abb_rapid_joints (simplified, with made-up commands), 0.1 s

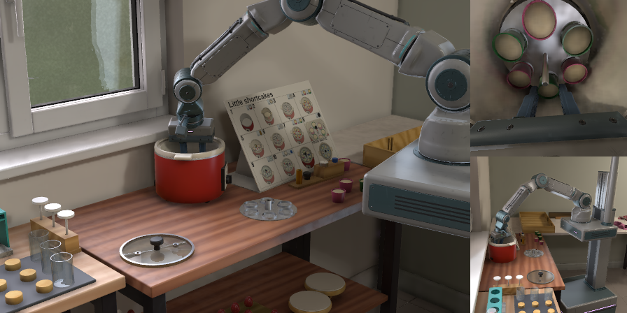R joints 0 63 15 71 -40 48 -83, 714 44 752, 12 -24 -96, 89 45 0, 34. Torso joints 483. Base. Camera -368 1485 1343, 53 -79 -31, -83 -55 -1
MoveAbsJ [-0.3,62.9,15.4,71.3,-39.8,48.3,-82.6], v10, fine, tool0;
g_MoveTo 34.2;
Set_torso [482.8];
Set_base [0.0,0.0,0.0];

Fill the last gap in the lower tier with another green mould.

MoveAbsJ [-0.4,63.5,15.2,71.1,-39.9,47.9,-82.4], v50, fine, tool0;
g_MoveTo 49.2;
